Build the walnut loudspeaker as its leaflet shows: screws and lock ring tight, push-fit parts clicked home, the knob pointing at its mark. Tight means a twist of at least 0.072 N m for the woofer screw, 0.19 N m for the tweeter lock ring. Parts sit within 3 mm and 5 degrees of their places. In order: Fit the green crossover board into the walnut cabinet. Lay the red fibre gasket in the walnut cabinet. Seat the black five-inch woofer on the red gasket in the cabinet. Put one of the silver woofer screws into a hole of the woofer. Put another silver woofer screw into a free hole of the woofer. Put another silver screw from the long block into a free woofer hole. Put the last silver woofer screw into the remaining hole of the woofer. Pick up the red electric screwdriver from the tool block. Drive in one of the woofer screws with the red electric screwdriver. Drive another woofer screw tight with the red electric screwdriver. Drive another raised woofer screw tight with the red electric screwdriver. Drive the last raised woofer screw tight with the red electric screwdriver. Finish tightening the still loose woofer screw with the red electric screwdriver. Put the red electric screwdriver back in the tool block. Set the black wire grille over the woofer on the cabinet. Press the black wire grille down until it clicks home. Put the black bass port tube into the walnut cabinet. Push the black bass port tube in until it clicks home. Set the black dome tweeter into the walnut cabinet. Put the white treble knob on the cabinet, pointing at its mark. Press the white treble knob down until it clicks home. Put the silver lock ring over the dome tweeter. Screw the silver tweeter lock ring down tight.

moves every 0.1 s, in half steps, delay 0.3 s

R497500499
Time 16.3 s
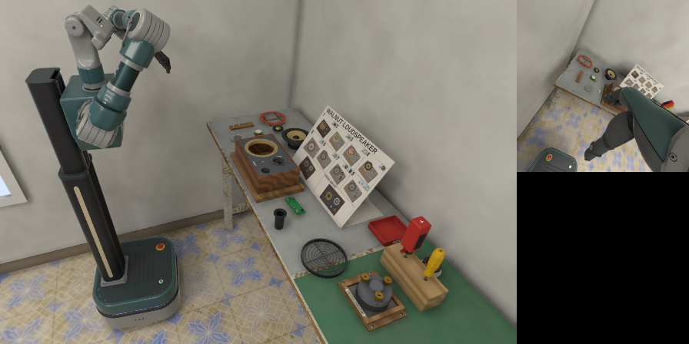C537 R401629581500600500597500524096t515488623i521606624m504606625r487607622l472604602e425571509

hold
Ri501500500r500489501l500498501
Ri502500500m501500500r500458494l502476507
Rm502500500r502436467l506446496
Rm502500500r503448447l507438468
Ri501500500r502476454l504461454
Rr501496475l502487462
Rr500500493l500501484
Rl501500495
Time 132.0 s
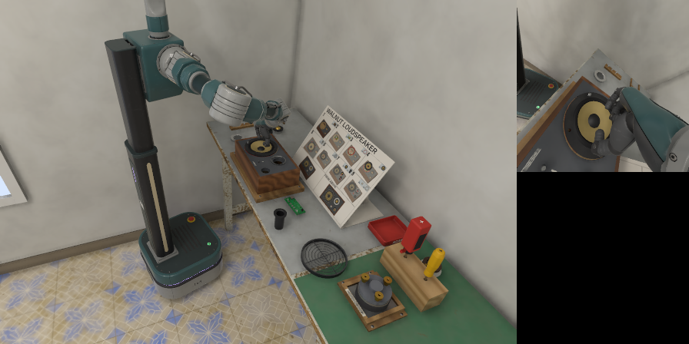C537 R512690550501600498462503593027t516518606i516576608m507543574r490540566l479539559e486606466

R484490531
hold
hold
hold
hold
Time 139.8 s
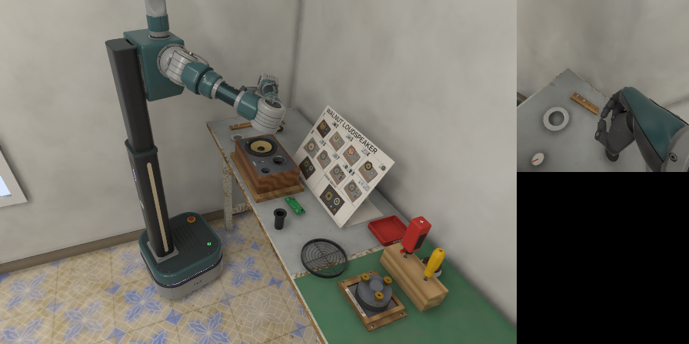C537 R502685605497600509461491592000t518535606i519554608m507544564r490542557l478541552e513632499

R538500397
R538500397
R538500397
R538500397
R537500400
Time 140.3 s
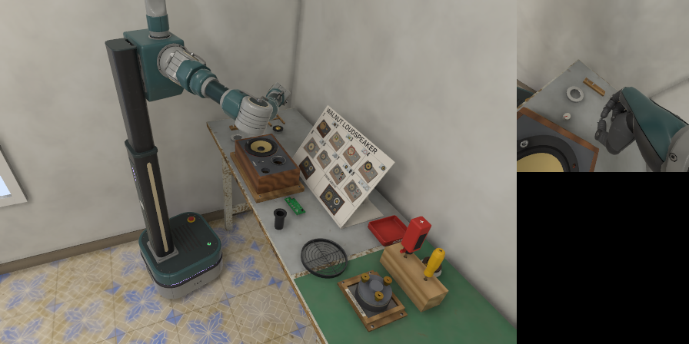C537 R512685579497600509462491592000t518535606i519554608m507544564r490542557l478541552e501621479

R536500404
R530506417
R525512432
R513526459498502501500
R504534482
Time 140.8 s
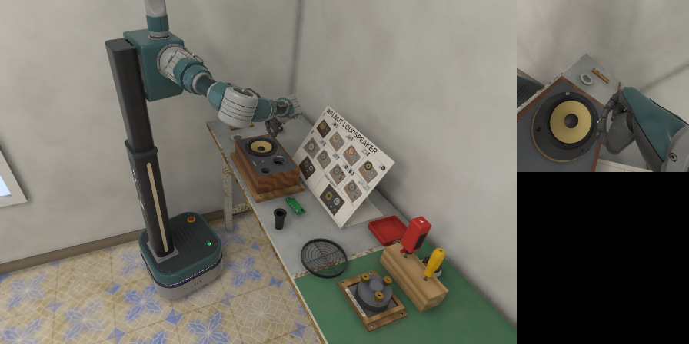C537 R522685553497600509462491592000t518535606i519554608m507544564r490542557l478541552e491609469

R499528496
hold
hold
hold
hold
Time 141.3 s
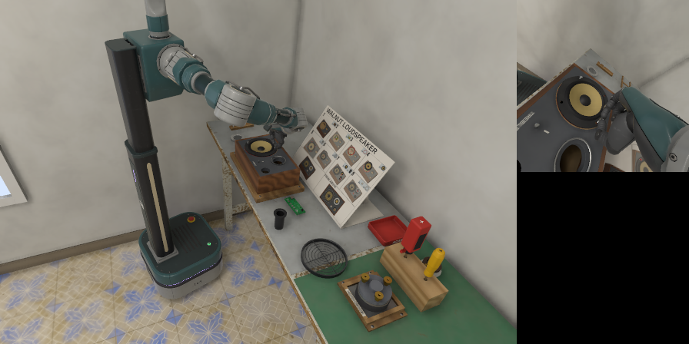C537 R526691543497600508463491592000t518535606i519554608m507544564r490542557l478541552e489608468

hold
hold
R500506506494500506500
R502510512488500513500
R501510510489500512500
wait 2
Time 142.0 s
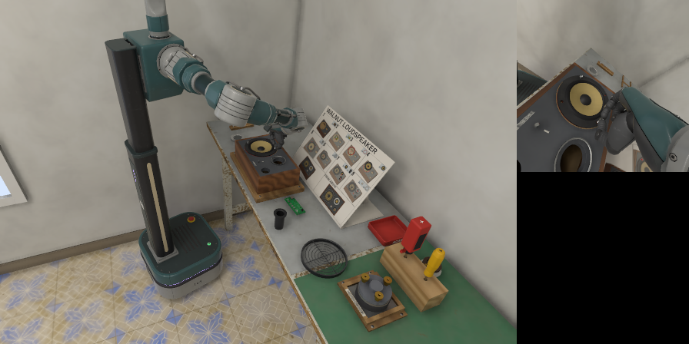C537 R526692543495600507463492593000t518535606i519554608m507544564r490542557l478541552e490608469

hold
R498498501
hold
hold
hold
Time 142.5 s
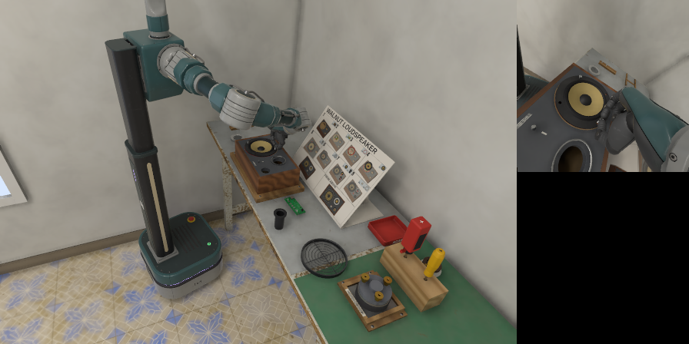C537 R527693544490599502463494593000t518535606i519554608m507544564r490542557l478541552e492612471

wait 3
R497502499
R497504499
hold
hold
R496500501
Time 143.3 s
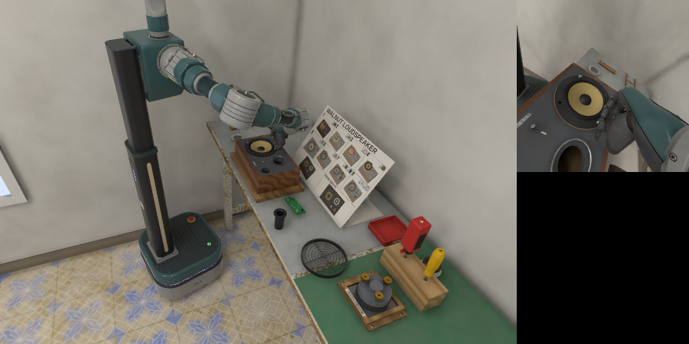C537 R527693544490599502463494593000t518535606i519554608m507544564r490542557l478541552e493612471

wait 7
R496500501
hold
hold
R496500499
hold
hold
hold
hold
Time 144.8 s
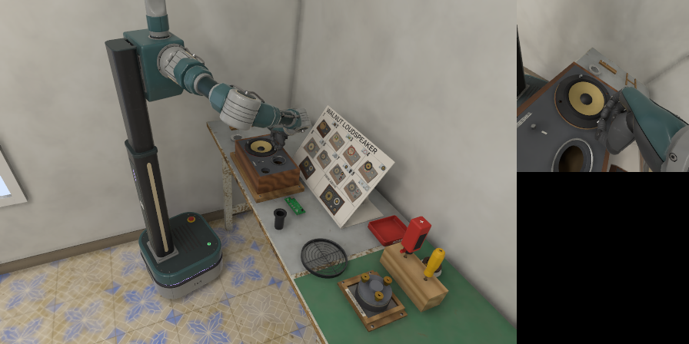C537 R527694544490599502463494593000t518535606i519554608m507544564r490542557l478541552e493612471

R498500501
hold
hold
R498502501
R498504501t500504499i501495497r500501500
hold
R496500499
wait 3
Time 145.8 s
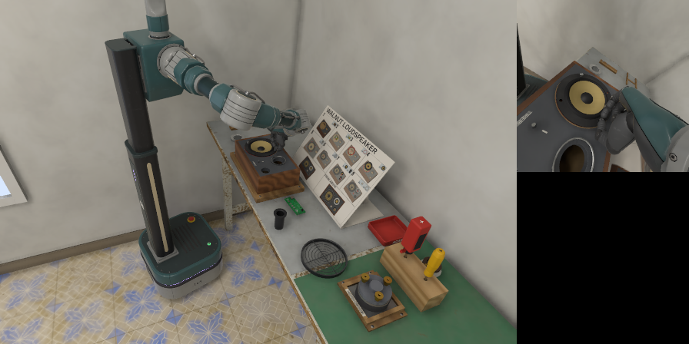C537 R527695544490599502463494593000t517535607i519554608m507544564r490542557l478541552e493612471

Rt500503498i500497498
Rt500501499i500499499
Rt500499500i500501500
Rt500499500i500502500
Rt500497500i500503500
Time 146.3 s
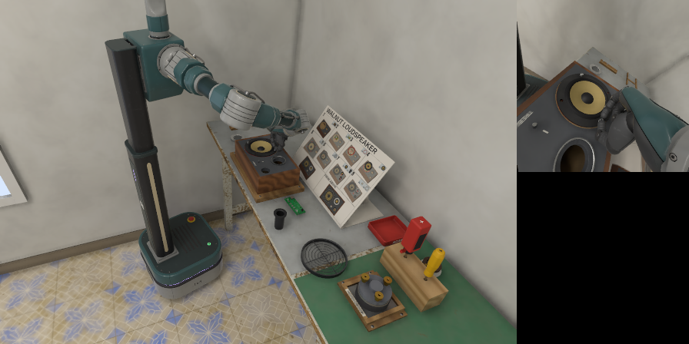C537 R527695544490599502463494593000t517535607i519553607m507544564r490542557l478541552e493612471

Rt500494501i499508500m500499503r500499502l500499502
Rt501496500i499508500m500500506r500498504l500499504
Rt500498499m500499507r501497504l500499503
Ri499503501m500500506r500499505
Rt500501499m500500504r500500504l501500502
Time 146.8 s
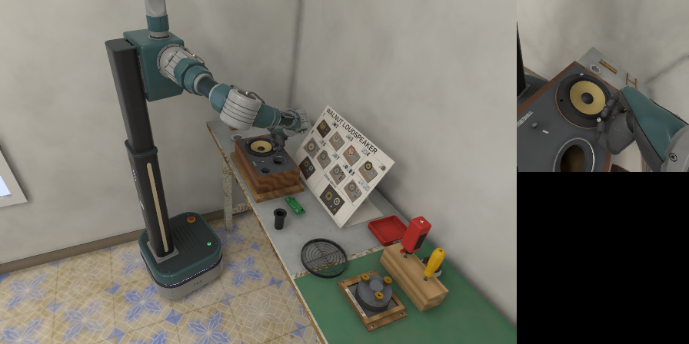C537 R527695544490599502463494593004t517532607i519557607m507544565r490542558l478541552e493612471

hold
Rm500500502r500500502
Rl500500502
Rr500500501
hold
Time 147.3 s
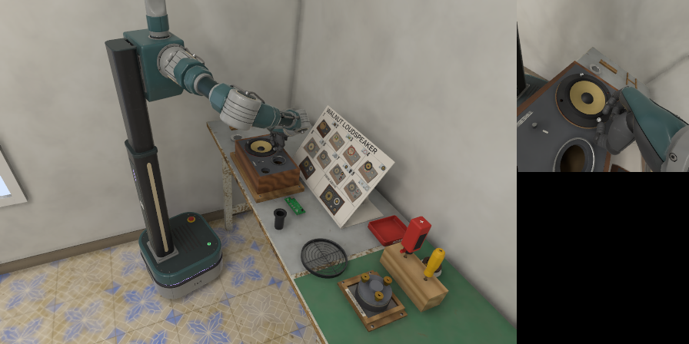C537 R527695544490599502463494593008t518531606i518563608m507544573r490540565l479540557e493612471

hold
R497484503l500499501
R496468506
R490462519
R480470535499500498500l501500500
R461482550496498495500
R445490554490498489500
R431498550486498486500
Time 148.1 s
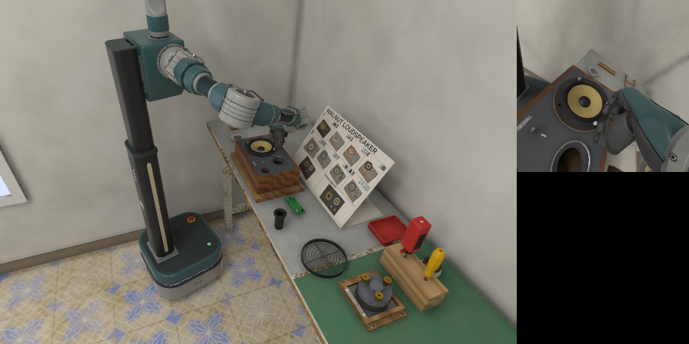C537 R526690545490599502463494593008t518531606i518563608m507543574r490540566l478539560e492611470

R428502543486500484500
R437504533488500485500
R452502526492500488500
R472502516495500493500
hold
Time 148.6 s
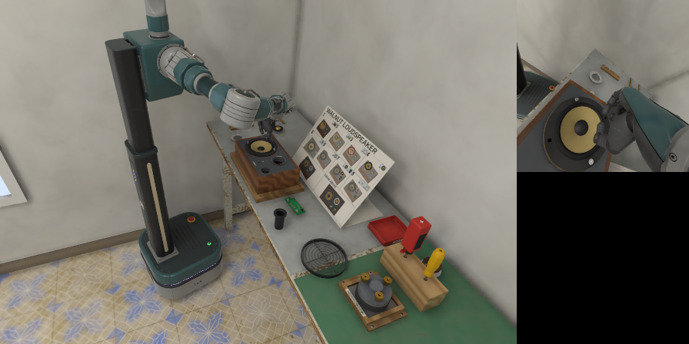C537 R513689557499600493462506592008t518531606i518563608m507543574r490540566l479539559e493611471

hold
hold
hold
hold
hold
